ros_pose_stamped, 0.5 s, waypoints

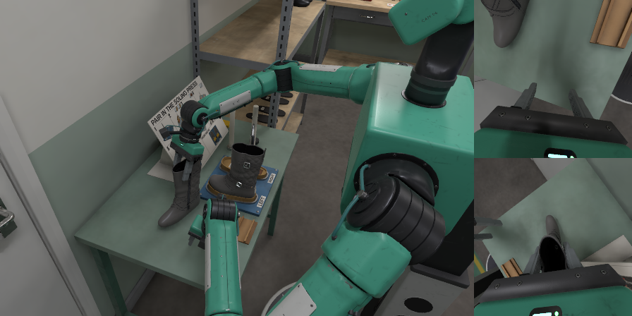R 637 -30 180, 11 35 -93, 91 -40 -4, 43. L 477 136 76, 30 -8 -95, -95 -5 -30, 67. Base. Camera 198 667 906, 26 -73 -63, -93 -36 4
right_pose: {position: {x: 0.6374, y: -0.0304, z: 0.1796}, orientation: {x: -0.824, y: -0.534, z: -0.146, w: 0.118}}
right_gripper: {position: 0.0428}
left_pose: {position: {x: 0.4770, y: 0.1356, z: 0.0755}, orientation: {x: -0.712, y: 0.684, z: -0.137, w: 0.075}}
left_gripper: {position: 0.0669}
base: {forward: 0.0000, left: 0.0000, turn_left: 0.000}

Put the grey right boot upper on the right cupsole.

right_pose: {position: {x: 0.6375, y: -0.0302, z: 0.2175}, orientation: {x: -0.824, y: -0.534, z: -0.148, w: 0.117}}
right_gripper: {position: 0.0358}
left_pose: {position: {x: 0.4770, y: 0.1356, z: 0.0755}, orientation: {x: -0.712, y: 0.684, z: -0.138, w: 0.075}}
base: {forward: 0.0002, left: 0.0001, turn_left: 0.000}
